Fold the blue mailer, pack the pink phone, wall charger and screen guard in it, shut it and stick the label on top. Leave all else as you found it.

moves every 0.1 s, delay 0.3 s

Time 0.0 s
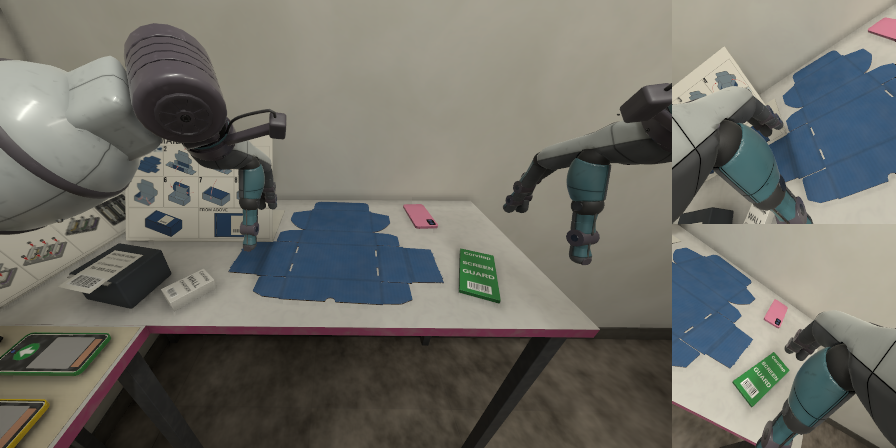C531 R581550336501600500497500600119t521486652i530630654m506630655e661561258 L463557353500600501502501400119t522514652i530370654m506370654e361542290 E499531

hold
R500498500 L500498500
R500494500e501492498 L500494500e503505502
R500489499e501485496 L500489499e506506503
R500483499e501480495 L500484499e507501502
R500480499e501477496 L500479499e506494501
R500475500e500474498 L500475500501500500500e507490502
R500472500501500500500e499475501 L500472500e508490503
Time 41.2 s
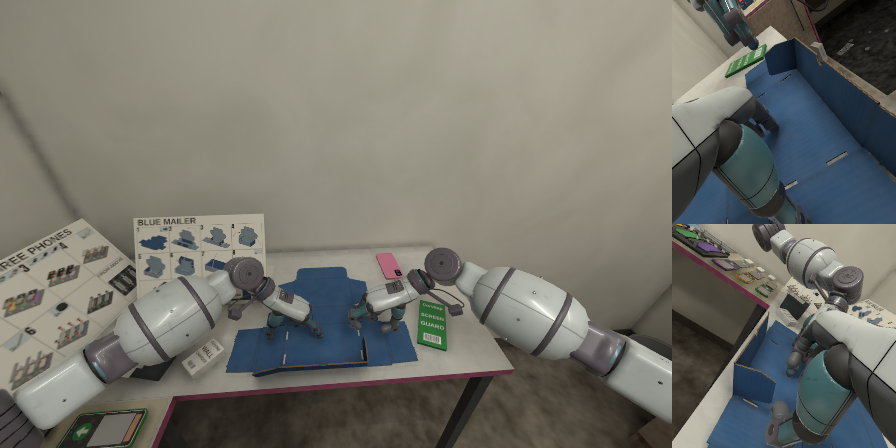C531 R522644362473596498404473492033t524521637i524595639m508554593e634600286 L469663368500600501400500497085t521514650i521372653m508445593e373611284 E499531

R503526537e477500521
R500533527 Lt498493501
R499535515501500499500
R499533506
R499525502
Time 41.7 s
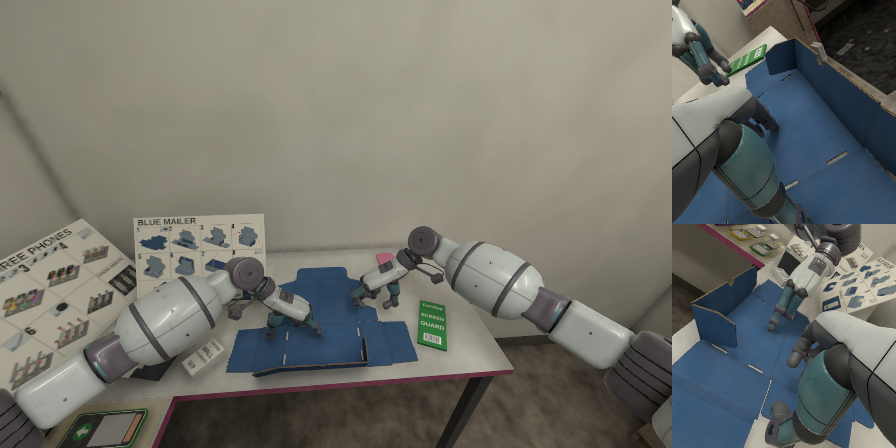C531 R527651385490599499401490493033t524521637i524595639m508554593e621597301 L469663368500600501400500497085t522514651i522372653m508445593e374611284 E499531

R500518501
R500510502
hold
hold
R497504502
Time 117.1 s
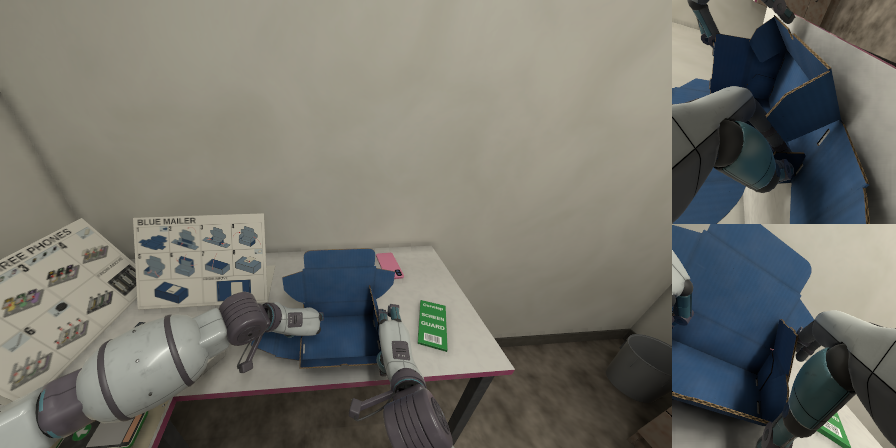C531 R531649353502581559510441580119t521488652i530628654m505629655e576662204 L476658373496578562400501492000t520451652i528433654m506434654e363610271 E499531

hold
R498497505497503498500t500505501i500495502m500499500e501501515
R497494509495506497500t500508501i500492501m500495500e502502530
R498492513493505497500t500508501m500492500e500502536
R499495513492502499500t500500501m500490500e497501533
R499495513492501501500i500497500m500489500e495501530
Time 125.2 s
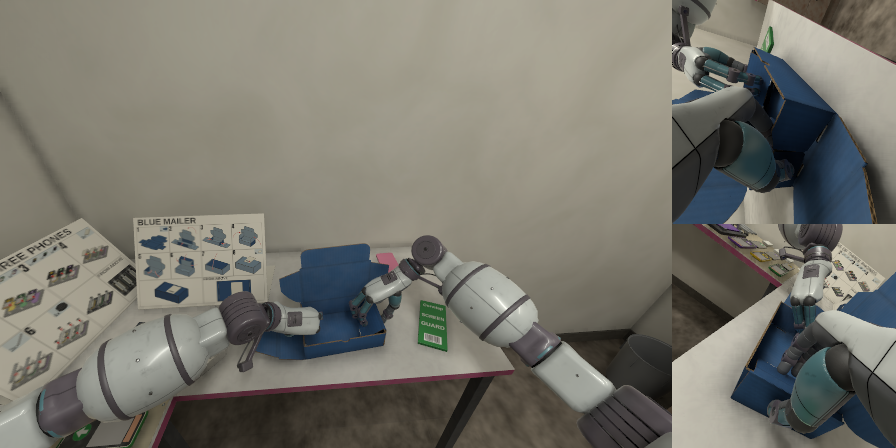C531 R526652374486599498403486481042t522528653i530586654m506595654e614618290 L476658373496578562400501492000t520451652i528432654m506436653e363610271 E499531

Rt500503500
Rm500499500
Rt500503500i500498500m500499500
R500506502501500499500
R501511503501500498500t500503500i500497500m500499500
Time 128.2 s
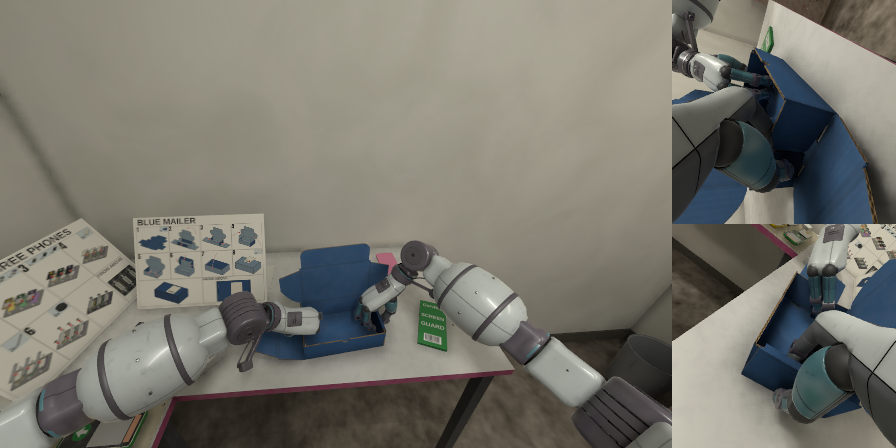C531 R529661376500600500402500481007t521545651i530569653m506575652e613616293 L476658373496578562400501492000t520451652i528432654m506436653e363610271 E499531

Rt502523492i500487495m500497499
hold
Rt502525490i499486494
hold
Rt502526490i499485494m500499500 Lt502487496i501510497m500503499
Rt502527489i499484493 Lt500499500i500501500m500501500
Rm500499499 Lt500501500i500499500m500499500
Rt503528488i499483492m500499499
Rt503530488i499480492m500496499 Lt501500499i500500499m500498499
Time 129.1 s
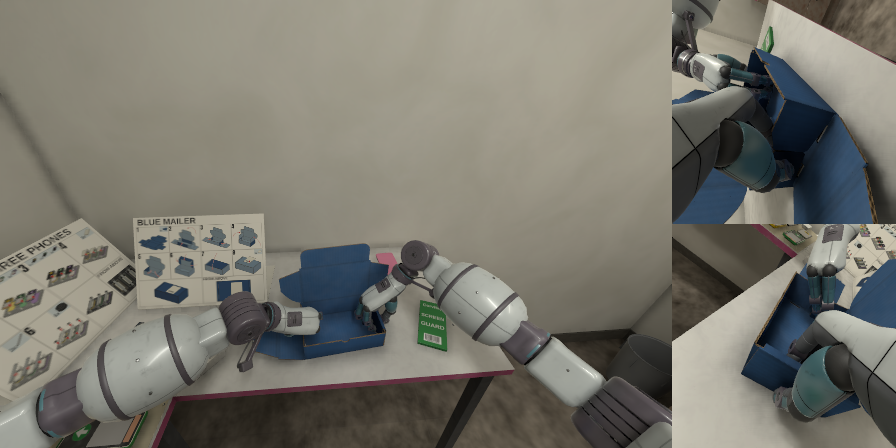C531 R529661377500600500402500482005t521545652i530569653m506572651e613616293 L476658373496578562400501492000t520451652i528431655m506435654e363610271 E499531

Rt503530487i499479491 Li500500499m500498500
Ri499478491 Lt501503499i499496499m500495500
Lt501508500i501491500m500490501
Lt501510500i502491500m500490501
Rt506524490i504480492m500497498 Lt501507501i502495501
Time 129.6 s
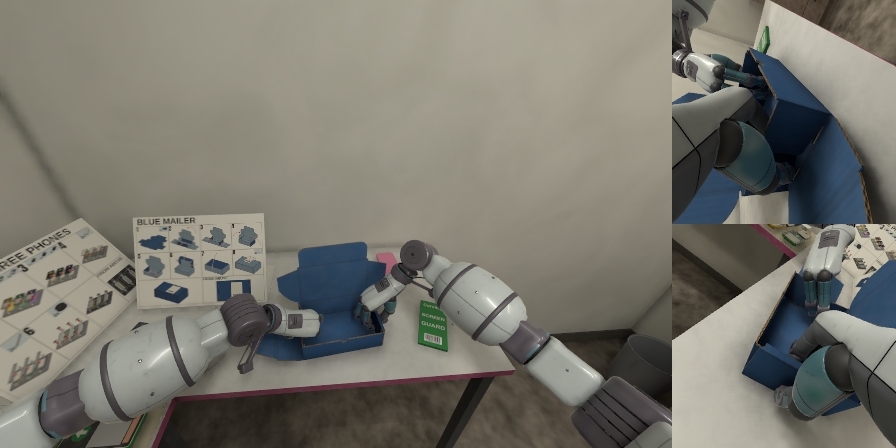C531 R529660376500600500402500482004t520547652i528570654m506572652e613616292 L476660373495579561400500492002t520454653i528429654m506434653e364610270 E499531

Rt506519493i505483494m500498499 Lt500502501m500497501
Li501498501
Rt505523492i502482493m500497499 Lt500499500m500499500
Rt503527489i499480491m500496498
Rt503530487i498478490m500495498 L500497498
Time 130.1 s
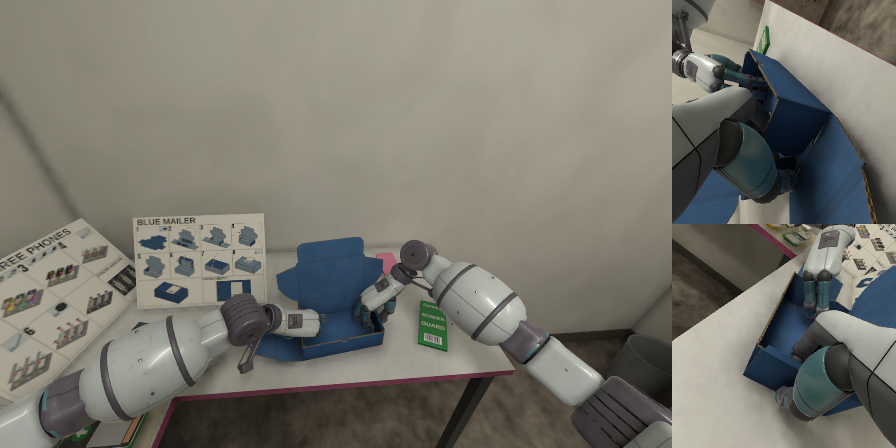C531 R528661376500600500402500481004t519547652i528570654m506572652e613616292 L476660373496579561400500492021t521464653i529423654m506423654e364610270 E499531

L500484493
L501472488
L501467486i500501500
L504469486499500500500
L510472488497501500500
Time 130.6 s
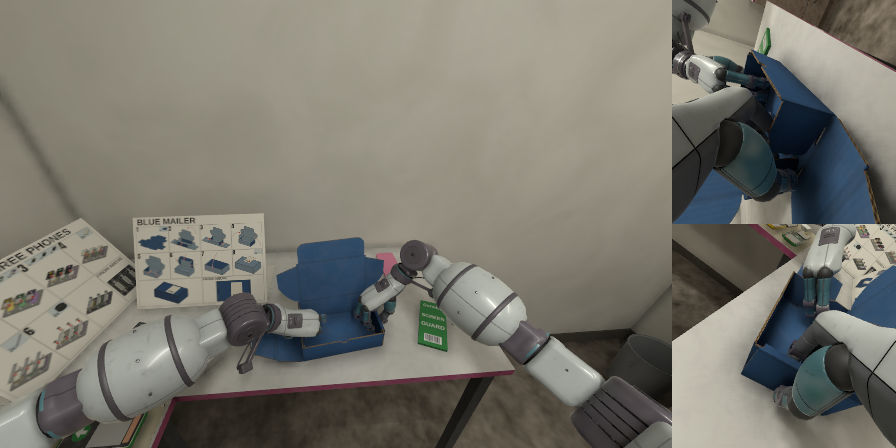C531 R528660376500600500402500481003t521547652i529570654m505572652e613616292 L476656371496579561400500492021t521463653i530421655m506422654e362608270 E499531

R500502499500501500500 L520475489494502499500
R502502497500503500500 L532479490490504498500
R504502495500505500500 L541482491488504498500e524498534
R506502494500505500500e512500491 L545485492488504498500
R506502493500506500500 L546489493491503498500
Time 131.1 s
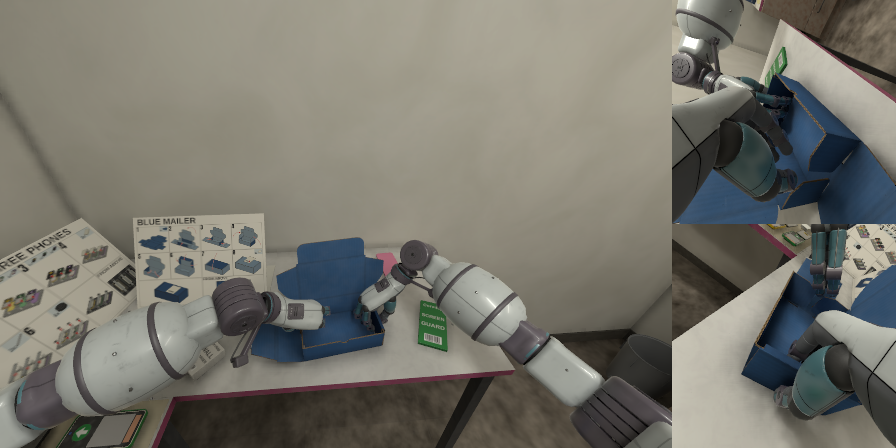C531 R529661376500600500402500483003t521547652i529569654m505572652e614617292 L482641364498582557400501494021t521463653i530422655m506422654e364605276 E499531

R506502493500506500500 L547496494495502499500
R505502493500506500500 L548502495
R505502494500506500500 L549504496
R504502495500505499500m501493497 L549504496
R503502497 L549504496
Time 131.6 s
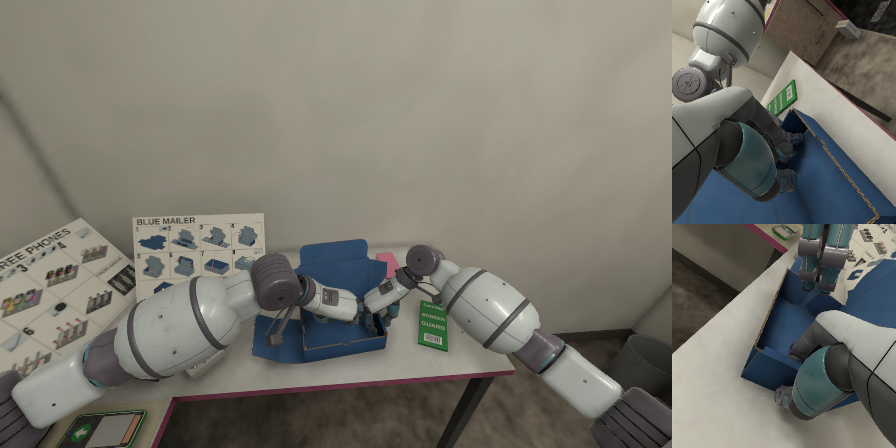C531 R531660373499600500400499493004t520547652i529569654m505573652e619617287 L505636359503590544400503500021t521463653i530422655m506422654e381608291 E499531

L540503497m500496502
L522502499
hold
hold
R500502499500500500500 L499500499
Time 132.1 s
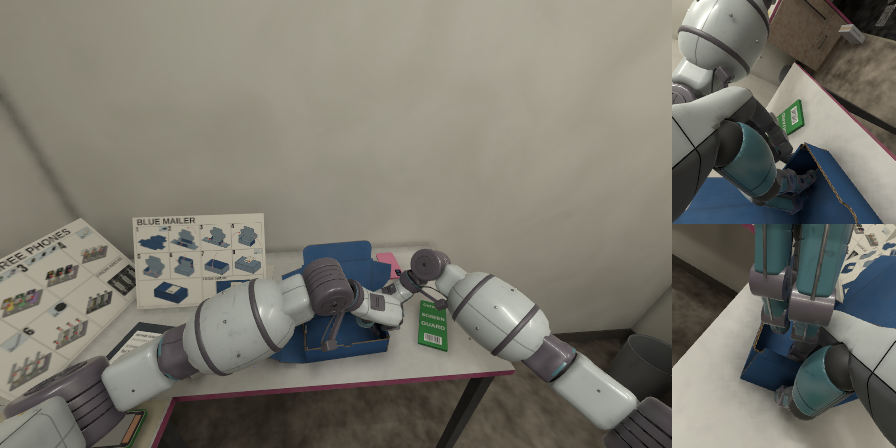C531 R532660371500600500400500498004t520547652i529569654m506573652e620617285 L527637358502590544400503499020t521463653i530422655m506422654e397614298 E499531

hold
hold
R500502500 L500500499
L500499497
Rt506529488m500492496
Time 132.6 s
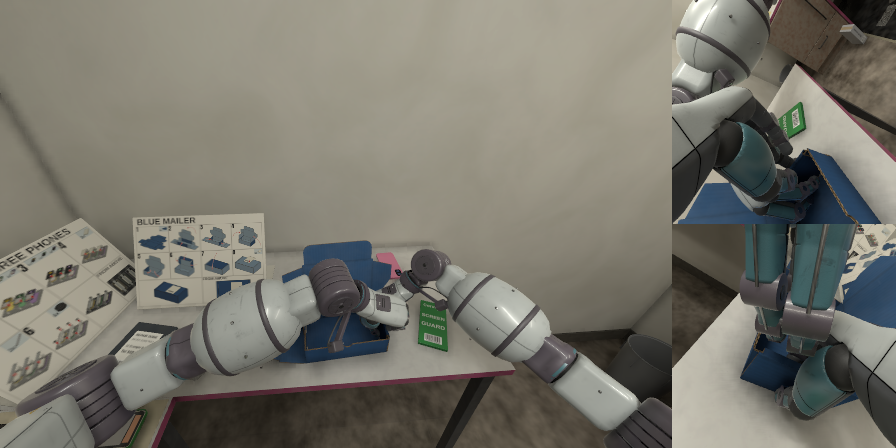C531 R532660371499600500400499498004t520547652i529569654m506573652e620617285 L528637358503590544400503499021t521463653i530422655m506421655e398614299 E499531

hold
L500500500
hold
hold
L507502502500497500500
L516505504500494500500
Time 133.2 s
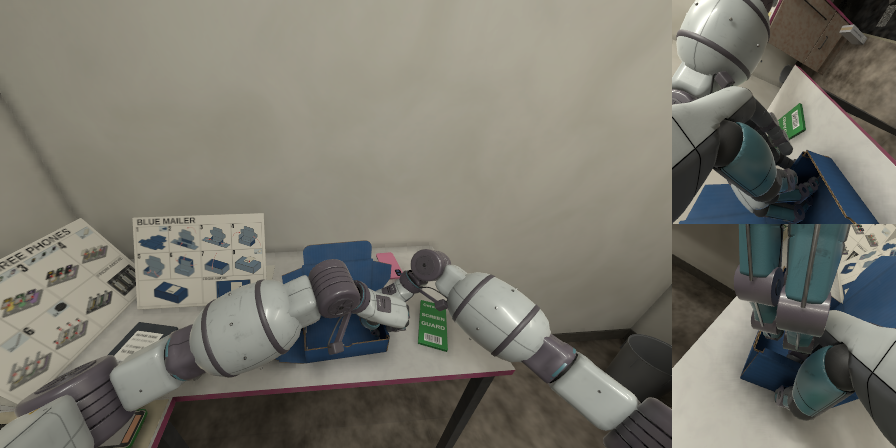C531 R532660371500600500400500498004t520547652i529569654m505573652e620617285 L528637357503590544400503499021t521463653i530422655m506421655e398614299 E499531

L522508504500492500500
L523509505500491500500
L517510505500493500500
L510511505
L504511504m499495502
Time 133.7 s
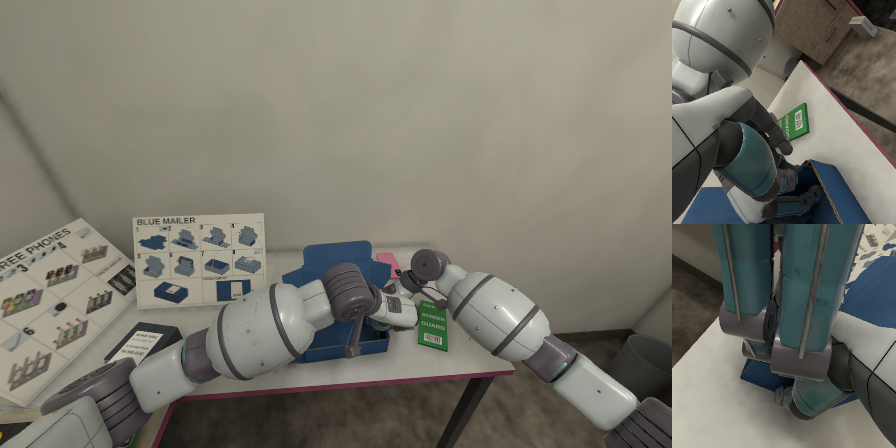C531 R532660371499600500400499498004t520547652i529569654m505573652e620617285 L534639358499590544400503491019t521463653i530422655m506425653e404617300 E499531

L501511502m499495502
L500510501m499496501
L500510501
L500510501t502499501m500501500
Rt507529487 L499510502
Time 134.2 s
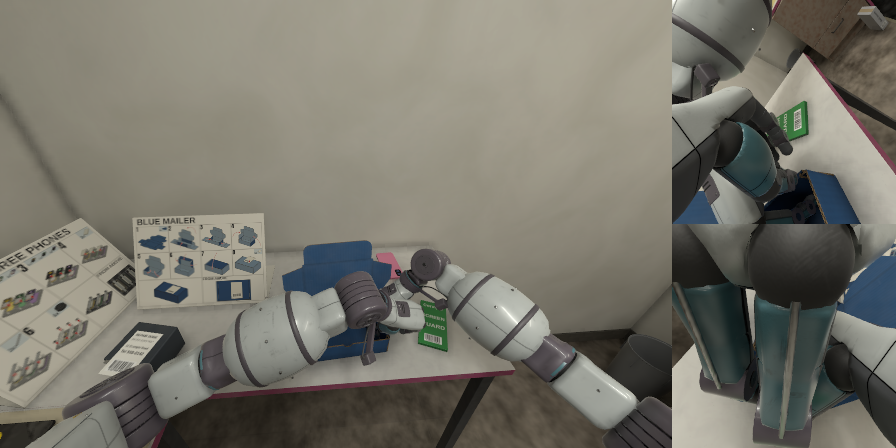C531 R532660372500600500400500498004t520547652i529569654m505573652e620617285 L538644359497590544401503486021t520463653i530422655m505421655e410621299 E499531

Lt504499501
Lt505499501
Rt507526490i500481492m501493497 Lt506499501
R499502502500499500500t503512497i500491497m500497499 Lt507500501
R498502505500497500500t499500500i499500500m499500500
R498502507500495500500t499500500i499501500m500501500 Lt508500500
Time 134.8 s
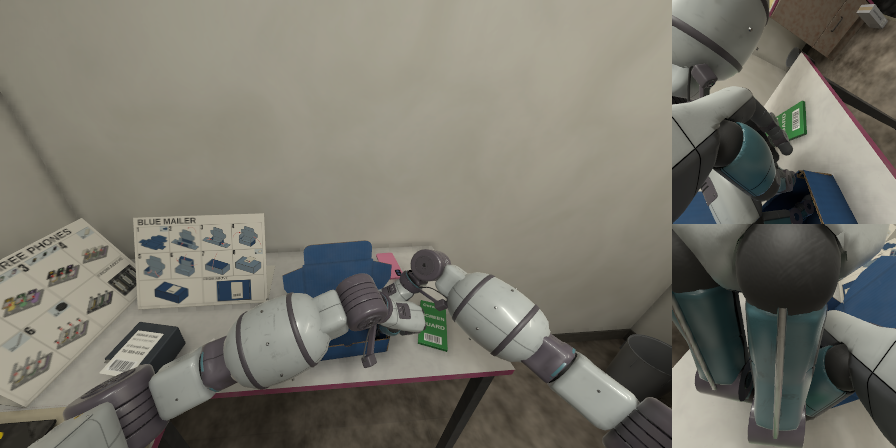C531 R532660372500600500400500498004t520547652i529569654m505573652e620617285 L538644359496590544401503486020t518462653i530422655m505421655e410621300 E499531

R497502509500495500500t499500499
R497502511500495500500t499501499i500501500m500502500 Lt509500500
R498502510500495500500t500500499i500503500m500503500 Lt509500501
R498501510500495500500t500496499i500509500m500507500 Lt510500501
R497501509500496500500t501494500i500512501m500507502
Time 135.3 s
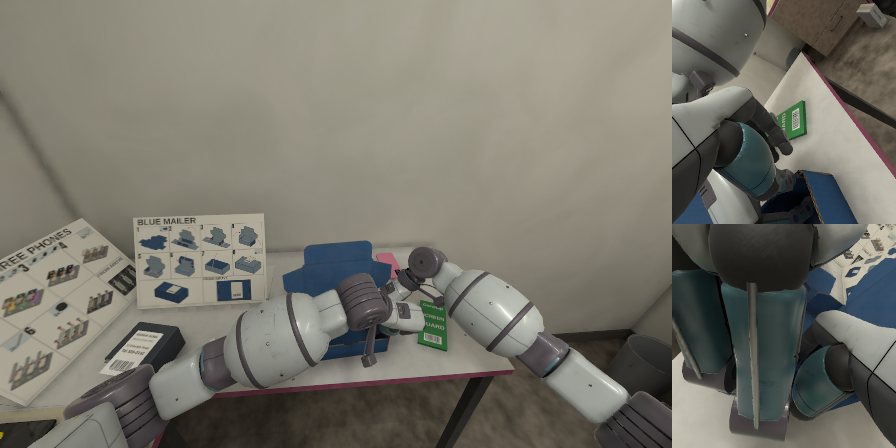C531 R531661374500600500400500492009t520542653i530569654m506574652e617617289 L538644360496590544401502486020t519462653i530422655m505421655e410621300 E499531

R498501507500497500500t501493500i500513501 L500509502
Rt501496501i500510501m500502502 Lt510500501
Rt501499501i500507501
Ri500505501m500499501
Lt510500501
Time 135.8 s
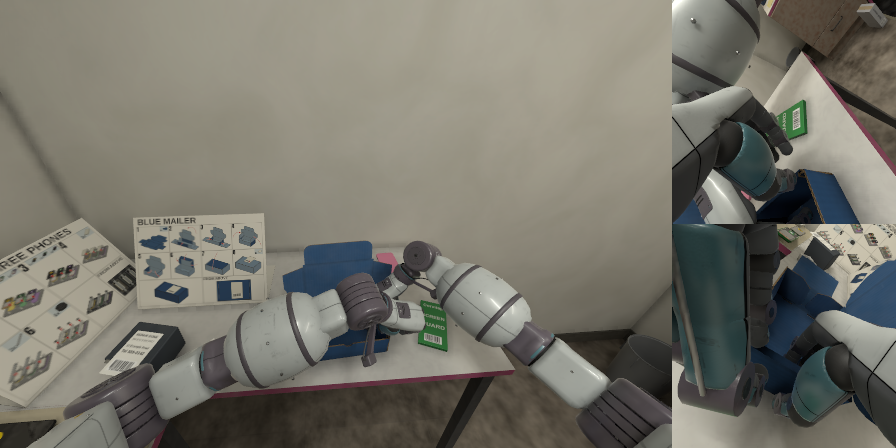C531 R530660377499600500401499485023t520537652i530579654m505581653e614616292 L538644360496590544401502486020t520462653i530422655m505421655e410621300 E499531

R500502502i500502501 L500506502t511500500
L500501502
Ri501500501m501499500 L500496501
L500491500
Ri500499500 L500492500t504499500
Ri500498500 L500495500t496499500
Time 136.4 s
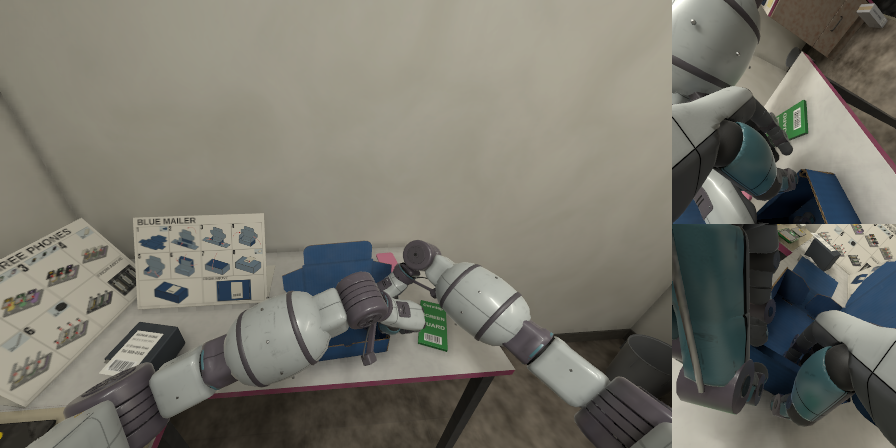C531 R530660377499600500401499485026t521536653i530584655m505581655e614616292 L538644360496590544401502486021t523463653i530422655m505421655e410621300 E499531

Ri499497500 Lt492500500
Ri500497499 Lt492500500
Ri499497499
Ri500497499
hold
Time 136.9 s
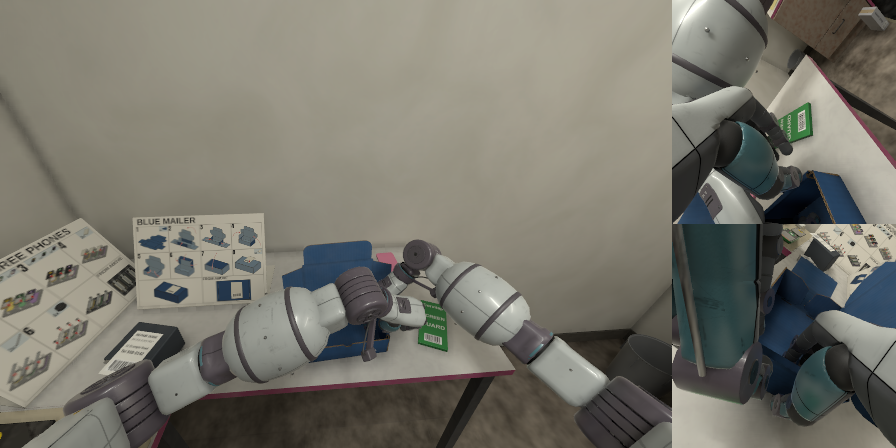C531 R530660377499600500401499485025t521536653i530583655m506580655e614616292 L538641360497590544401503486020t526462653i530422655m505421655e410620300 E499531

Ri500497500 L499501501
hold
hold
hold
Rt500503500i500496500m499498500
Rt500505500i500494500m499495500
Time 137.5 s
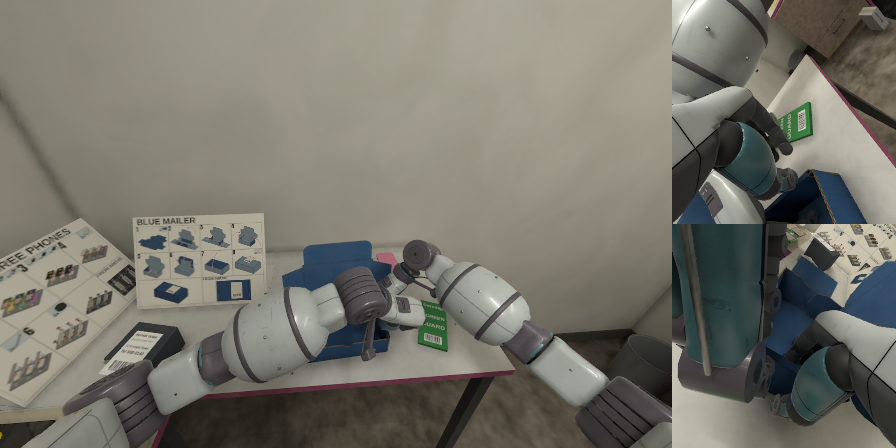C531 R530660377499600500401499485024t521536653i530580655m506580655e614616292 L538641360497590544401503486020t522462653i530422655m505421655e410620300 E499531

R500503500t500505500i500494500m500495500
R500503500t500505500i500494499m500495500
Rt501508498i500493498m500498499
Rt502521492i499485494m500495497
Rt504531487i499481492m501492495
Rt503526489m501493497
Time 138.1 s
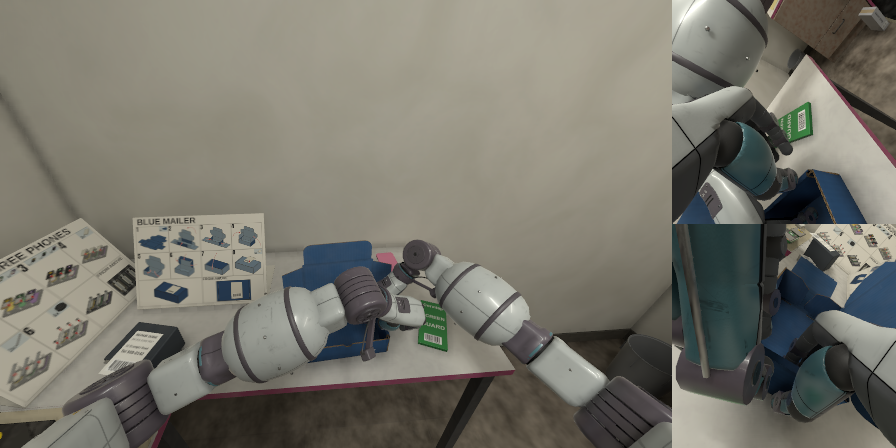C531 R530660377499600500401499485013t521540654i530573655m506574654e614616292 L538641360497590544401503486020t522462653i530422655m505421655e410620300 E499531

Rt504527488i500483492
hold
Rt504527489i500481493m500492497 L500501500
Rt503525490i500482493m500493497
Rt503522491i500484494
Rt502520493i499487495m500495498 L498502502500499500500e498497501
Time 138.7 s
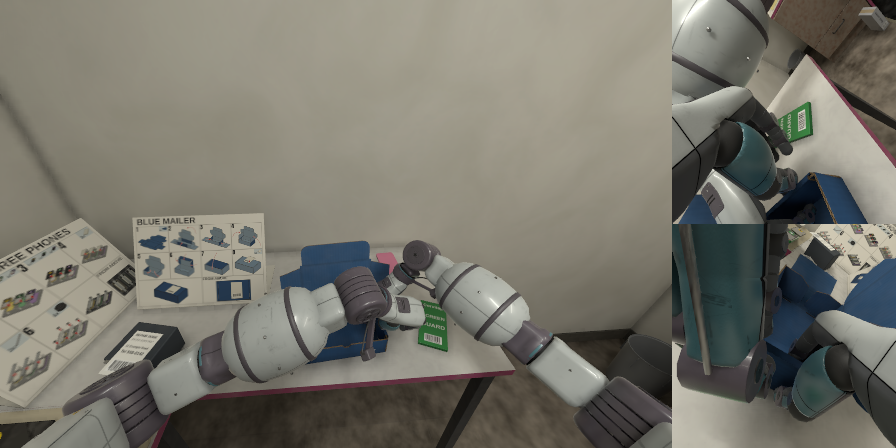C531 R530661377499600500401499485003t522546651i530570653m506571653e614616292 L538641360497590544401503486020t522462653i530422655m505421655e410620300 E499531

Rt501517495i499489496m500496499 L495503506
Rt501514496i499491497m500497499 L495506506500499500500
Rt501512496i500492497m500497499 L498509504
Rt501509497i500493498m500498499 L501511501
Rt501507497i500495498m500499499 L501510500
Rt501507498 L500509500
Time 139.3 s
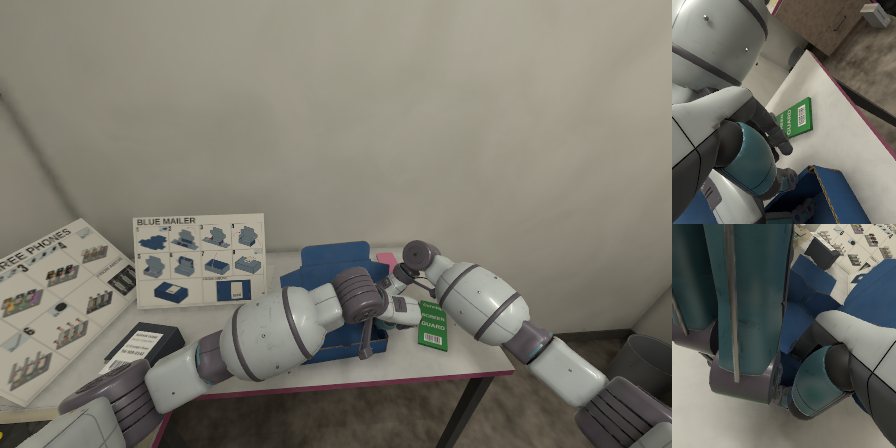C531 R530661377499600500401499485004t522546652i530570654m506571653e614616292 L536643362496590544401503485020t522462653i530422655m505421655e409620300 E499531

hold
Rt502512496i499492497m500497499 L500508502
Rt502516494i499490496m500496498 Lt504501501
hold
Rt502517494i500489496m500495498 L500509502t505501501
Rt503517494i500488496 L499513502t506501501
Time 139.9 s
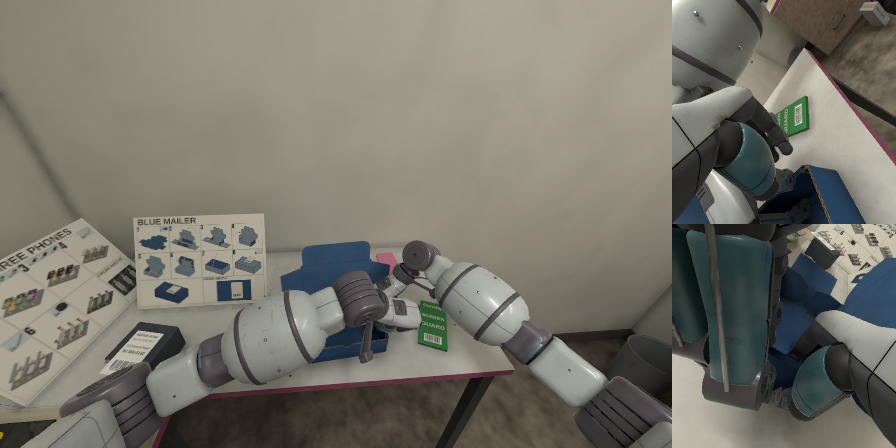C531 R530661378499600500401499485005t522545652i530570653m506572653e614616292 L537645362496590544401503485020t519461653i530422655m505421655e409620300 E499531

Rt503518494 L498518501
Rt503517494 L498522500t508502501
Rt503516495i500490496 L498523501
Rt503514496i500491497m501496499 L499522502t512504502
Rt502513496i500492497m501497499 L499521504t515504502
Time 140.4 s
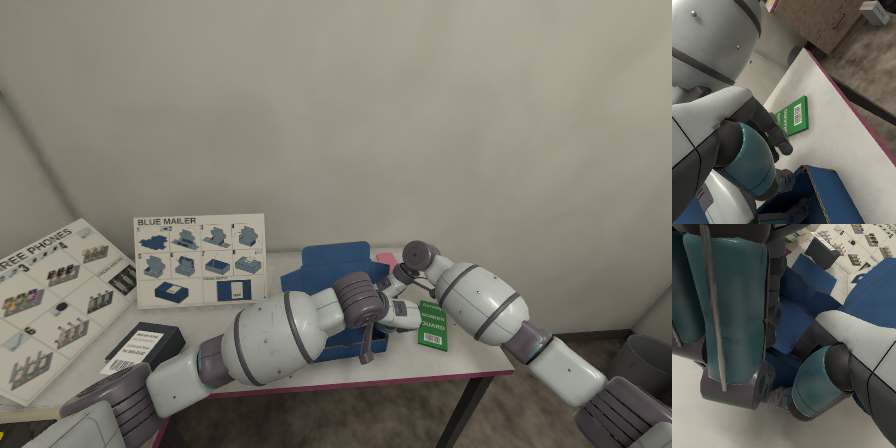C531 R530661378499600500401499485004t521545652i529569654m506571653e614616293 L537645362496589544401503485019t517461653i530422655m505421655e409621300 E499531

Rt502512497i500493498 Lt517505503
Rt502510497i500494498m500498499 Lt519505503
Rt501506498i500496499m500499499 Lt521506503
Rt500501500i500499500m500499500 Lt522506503
Rt500499500i500501500m500501500 Lt524506503
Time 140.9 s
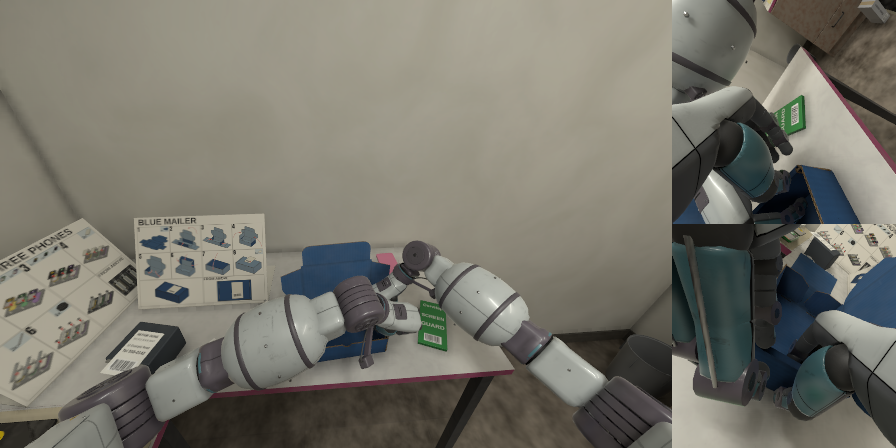C531 R530661378499600500401499485005t521545652i529570654m506571653e614616293 L537646361495589545401502485018t513460651i530422655m505421655e409621300 E499531

Lt524506503
Ri500501500m500501500 Lt525506502
Rt501500500i500502500m500502500 Lt526506502
Rt501496500i500505500m500504500 Lt527506502
Rt501494500i500509500m500505500 Lt527506502
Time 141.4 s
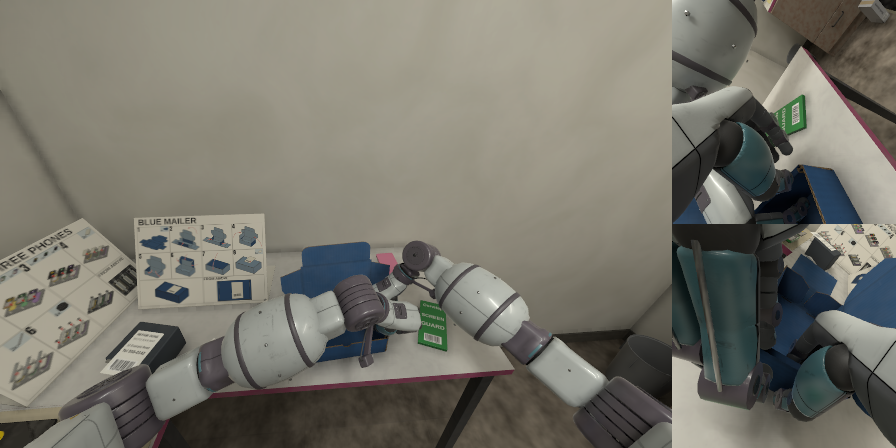C531 R530661378499600500401500485008t521543653i529570654m506572654e614616293 L537646361495589546401502485019t516461652i530422655m505421655e409621300 E499531

Rt500494500i500510501m500505501 L499522501t527507501
Rt500497500i500509501 Lt528507501
Ri501507501
Ri501505501 Lt529507501
Rm500502500
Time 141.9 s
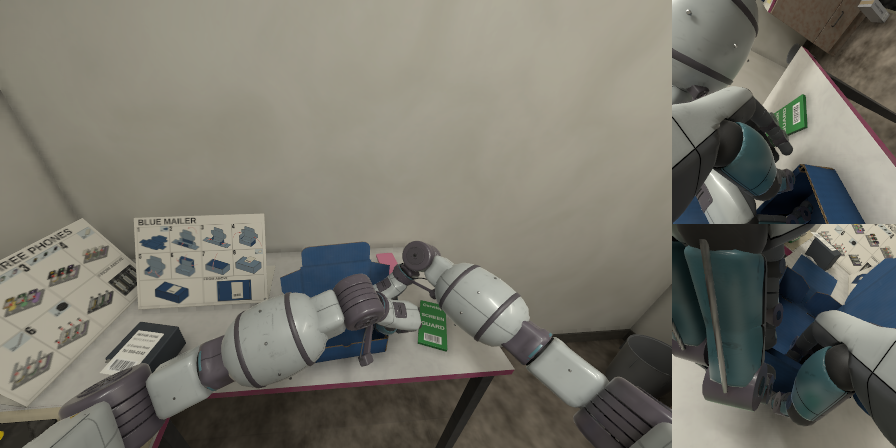C531 R530661378500600500401500485020t521537653i529578654m506578654e614616293 L536645362495589546401502485019t518461652i530422655m505421655e409621300 E499531

Ri500502501 Lt528507501
Rm500501500 Lt527507501
R500503502t500501500i500500501m500497500 L499518499
R500507502t500503500i500496500m500496500 L499506499
R500510502i500496500m500496500 L499494498t526507502
R501514502t500503500i499496500 L498484497t520506501
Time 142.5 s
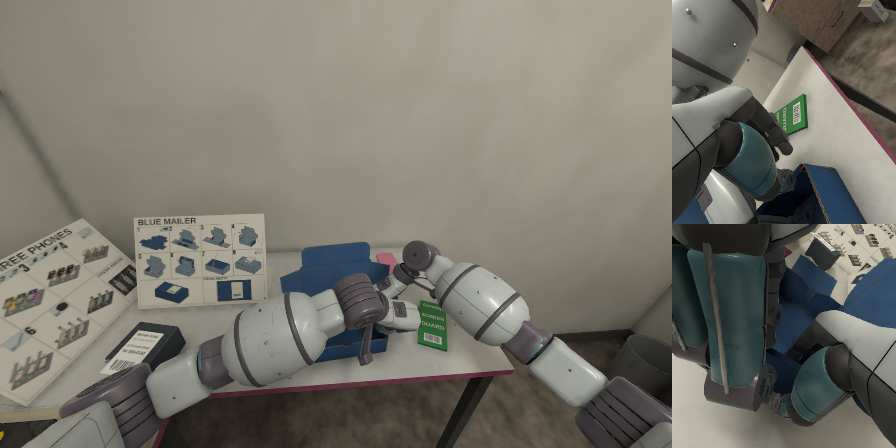C531 R530661378499600500401499485023t521537653i530581654m506579654e614616293 L536645362495589546401502485020t520462652i530422655m505421655e409620300 E499531

R503516502i499496500 L492477499t509503500i500497500m501497500
Rt501508498i499496499m500498499 L478481499497500498500t500504500i500495500m501496500
Rt502521493i499487496m500494497 L464489500494500498500t485500500
Rt504531487i499479492m500490495 L454493501493500497500t481498500
R503516501m500492497 L451495501493500497500t485497499
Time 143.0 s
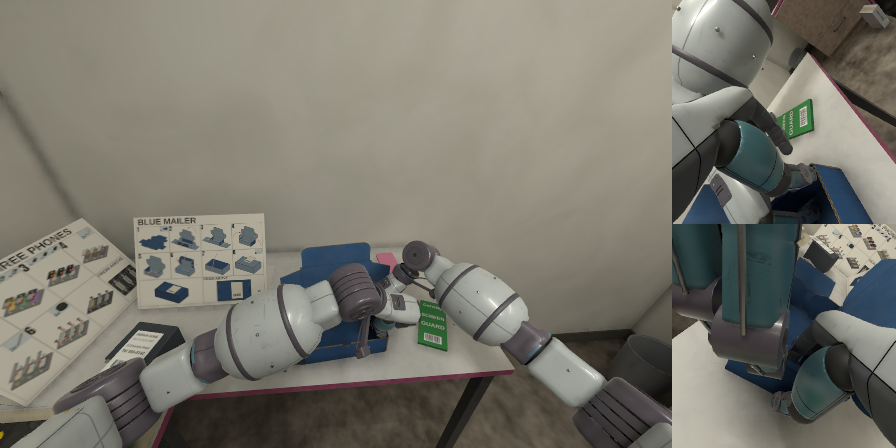C531 R529661378497600499401497485016t521540653i530578654m506575654e613616293 L534638360496590544401503485029t545470654i530420655m506420655e407618301 E499531

Rt503527489m500494498 L450496500493500498500t489498499
Rt503525490i500488496 L450497500494500497500
Rt503524490i500489496 L449500501494498494500
Rt502521492i500490497m500495499 L448502502494495492500
R500514500t502518493i500493498m500496499 L448503503495493491500e456489463
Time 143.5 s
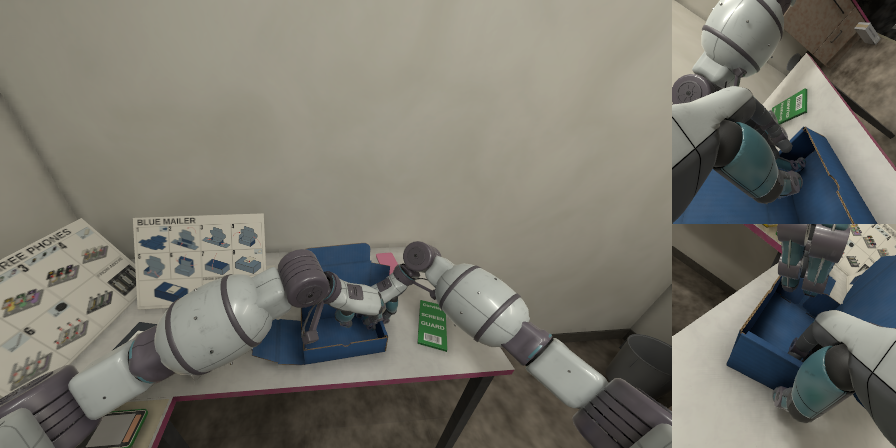C531 R530661378498600500401498485004t522546651i530570651m506571652e613616292 L508633358501594534401507485030t523468654i530417655m506417655e383611291 E499531

Rt501515495i500495499m500497500 L449504504495493490500
Rt501512496i500497499m500498500 L449505504495493490500
Rt500510497i500498500m500499500 L448505504495493490500
Rt500509497i500499500 L448505504495493490500
L449504504495493489500
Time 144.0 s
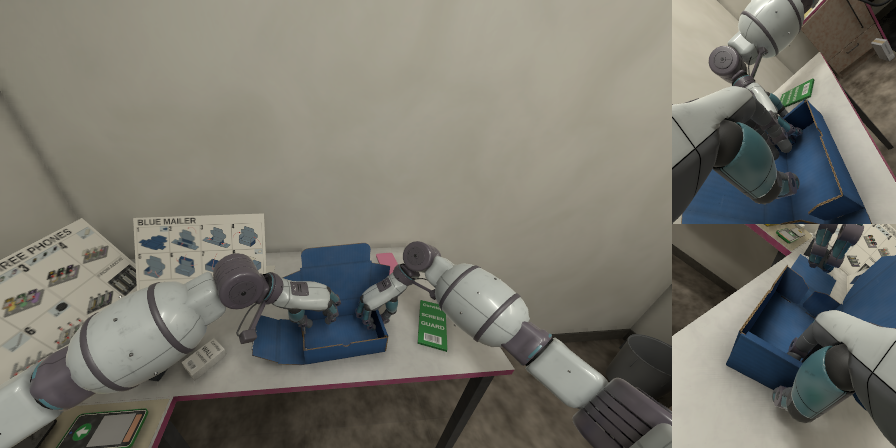C531 R530661378498600500401498485004t523546651i530570651m506571652e613616292 L482634358514595526406521474030t522468654i530417655m506417655e361606272 E499531

Rt501511496i500498500 L449504503495493489500
Rt501515495i499496499m500498500 L449505503496493490500
Rt501517495i499495499 L449505503496493490500
Rt501518494i500493499m500497500 L457505504496494492500
L475504503
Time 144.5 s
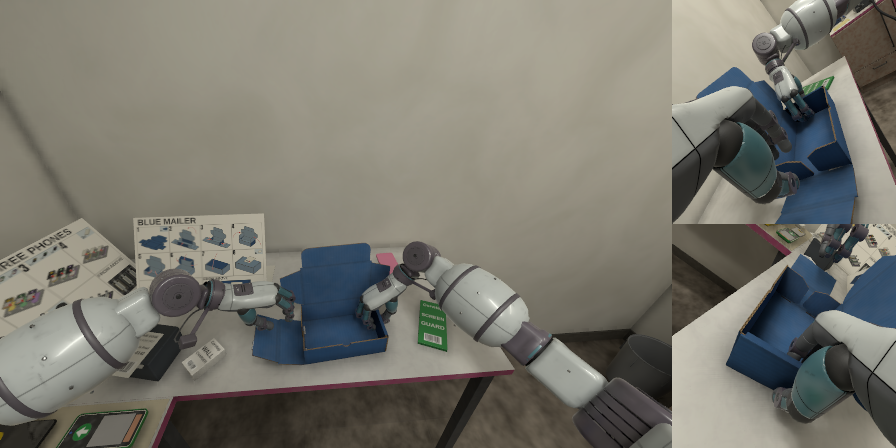C531 R530661378498600500401499485005t523545651i530569651m506570652e613616292 L456635358529593522415536461030t522468654i530417655m506417655e346598252 E499531

Rt501516495i500495499 L493503503499499499500
Rt501513496i500497499m500498500
Rt500510497i500499500m500499500 L502502502
Rt500507498i500501501m500500501
Rt500506498m500501501
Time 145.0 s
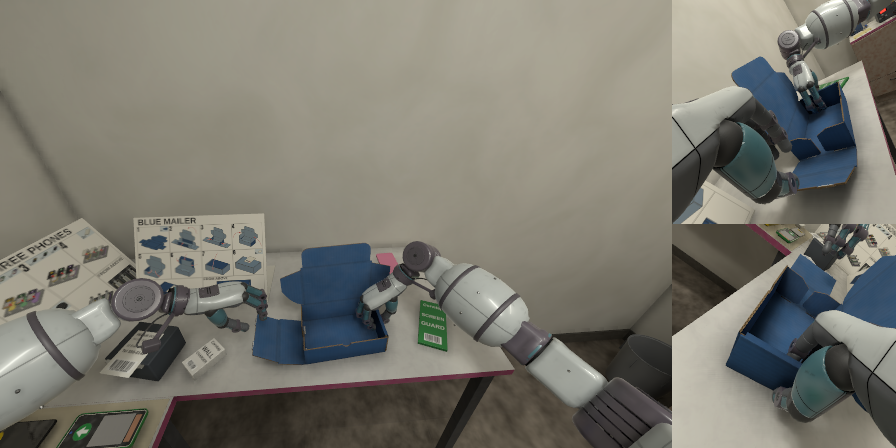C531 R529661378498600500401499485004t522545652i530569652m506570652e613616292 L445636359535591521421541455030t522468654i530417655m506417655e342595245 E499531

Ri500502501 L501503502
hold
Rt500509498i500501501m500500501
Rt501511497i500499500m500499500
Rt501513496i500498500
Rt501511496
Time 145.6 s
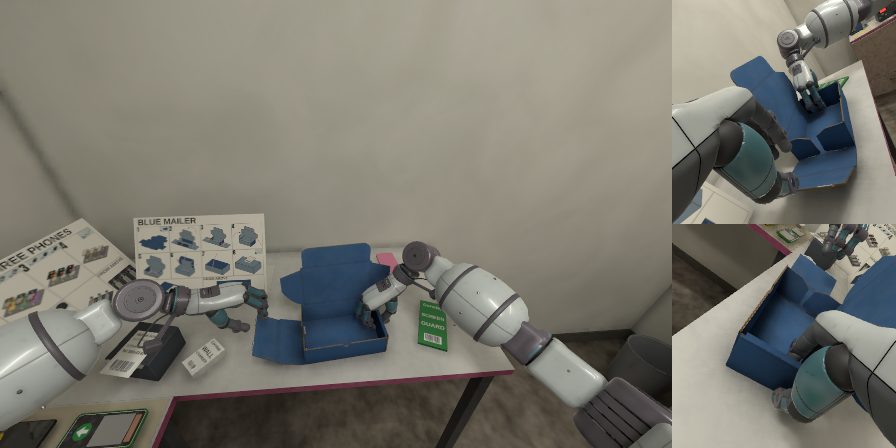C531 R529661378499600500401499485005t522544652i530569651m506570652e613616292 L445636359535591521420541455030t522468654i530417655m506417655e343595245 E499531

Rt500511497i500499501
Le505511498
Le508519496
Rt500509497m500500501 Le508518496
Rt500507498i500501501
Rt500506498i500503501m500501501 L500501503
Rt500505499
Rt500504499i500504501m500502501
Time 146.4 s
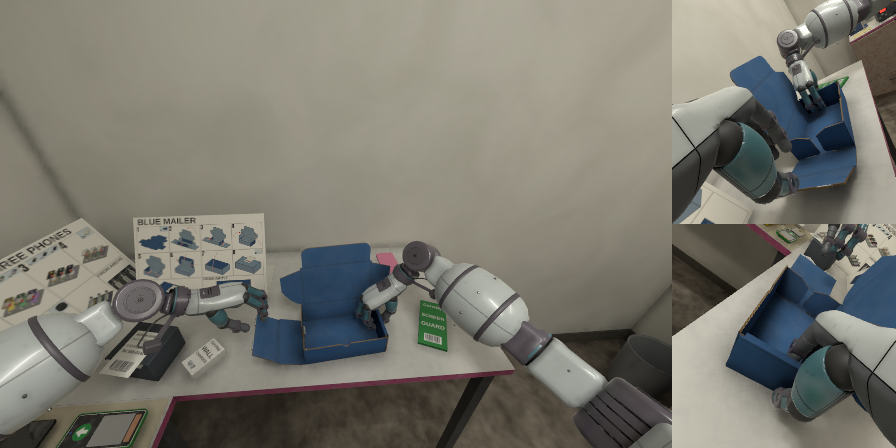C531 R529661378499600500401499485005t522544652i530569652m506570652e613616293 L445636359535591521420541455030t522468654i530417655m506417655e345600243 E499531

Rt500506498i500502501m500501501
Rt500508498i500501501m500500501 L499502502500499499500t500498500i500502500m500503500
Rt501511497i500499501 L492509500502495496500t500494500i500506500m500506500
Rt501512496i500498500m500499500 L484517499505490493500
Rt501513496m500498500 L478522498507487491500t500494500i500505500m500504500
Rt500511496 L478523498507486490500t500494499i500504499m500503499
Rt500511497i500499501m500499501 L480524499507487491500t500499500i500502500m500501500
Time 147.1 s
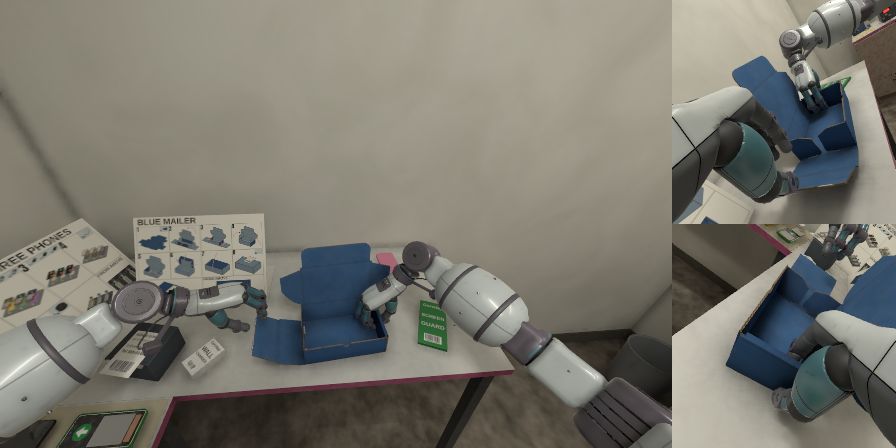C531 R529661378498600500401498485005t522544652i530569651m506570652e613616292 L443638359537590524424544453023t522464654i530420655m506421655e344601237 E499531

Rt500510497 L485524499506489493500t499500500
L491524500503493496500
Rt500509498i500501501m500500501 L497524501
Rt500507498i500502501m500501501 L501524503e511516496
Rt500505499i500504501 L503523502500500500500e511515498
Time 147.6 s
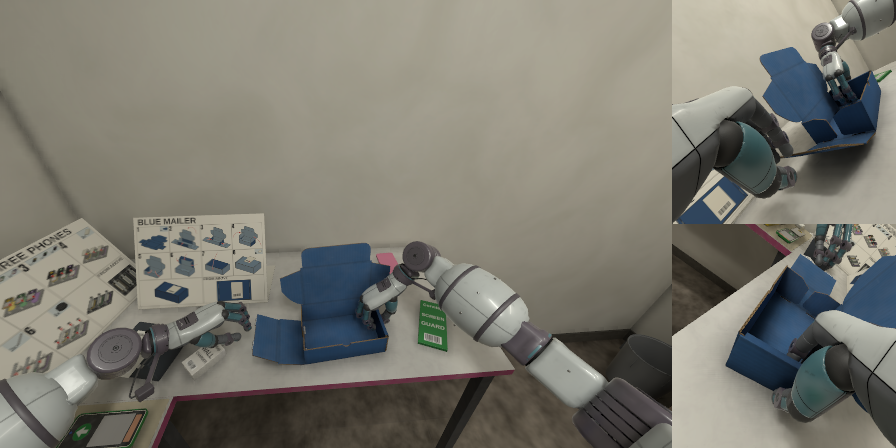C531 R529661378498600500401498485005t522544652i530568652m506570652e613616293 L434648358543580543443561444015t521460653i530424655m506424655e347611220 E499531

Rt500503499i500505502m500502501 L502515502e507509499
Rt500502499
Rt500504499i500504502 L500501502
Rt500506498i500502501m500500501
Rt500510497i500500501m500499501 L502502502t500501500i500499500
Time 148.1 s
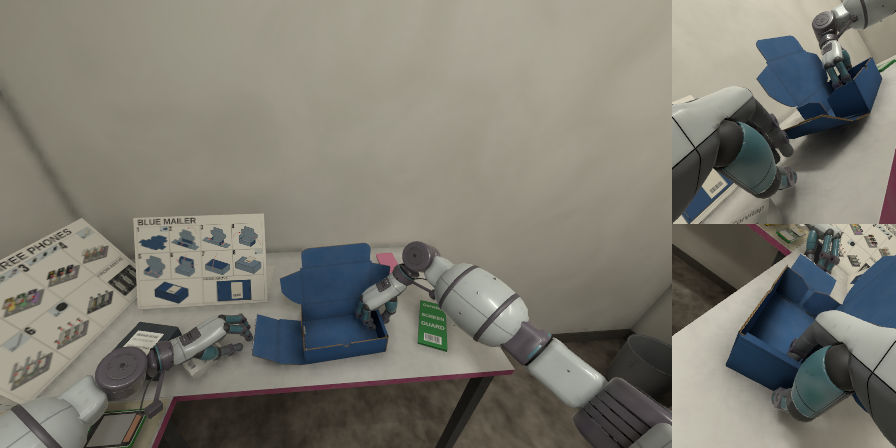C531 R529661378499600500401499485005t522544652i530569651m506570652e613616292 L434658358543579543444561444015t521460653i530424655m506424655e352617219 E499531

Rt500511497 L510500503499500501500t500504500i500496500m500496500
L520498505t500501500i500499500m500500499
Rt500510497m500500501 L525495506500500500500t500503500i500497500m500497500
Rt500508498i500502501 L526494505502500497500t501500500i500499500m499500500
Rt500507498i500503501m500501501 L525492505505500494500t500504500i500495500m500496500
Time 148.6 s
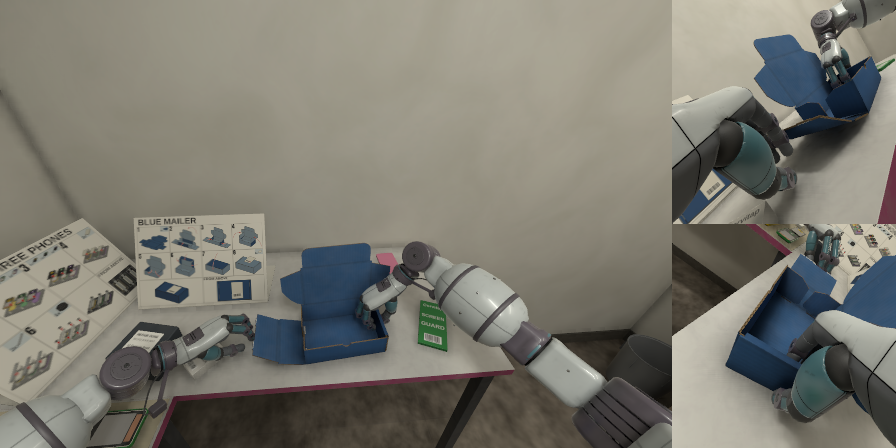C531 R529661378499600500401499485005t522543652i530568651m506569652e613616293 L436658359543580543444561444019t521462653i530422655m506422655e352617220 E499531

Rt500505499 L524492504508501492500t501500500i500498500m500499500e530538489
Ri500504502 L524492504508500492500t500503500i500495500m500496500
Rt500506498i500502501 L524493505507500493500t500506500i500492500m500494500
Rt500507498 L526494506506500494500t500509500i500488499m500491500
L526495506505500495500t500511500i500485499m500490500
